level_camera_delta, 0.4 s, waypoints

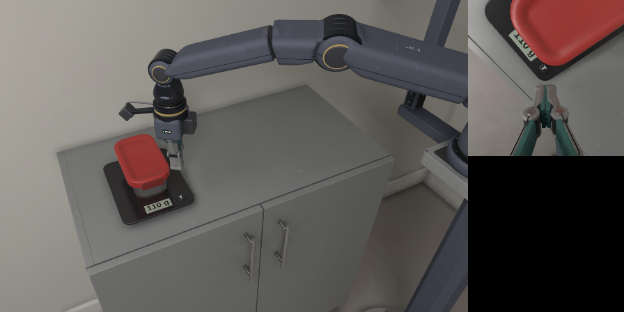R -122 586 662, 0 100 0, 15 0 99, 0. Camera 710, 0 65 76, 100 0 0

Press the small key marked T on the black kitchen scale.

R500517497501501500500
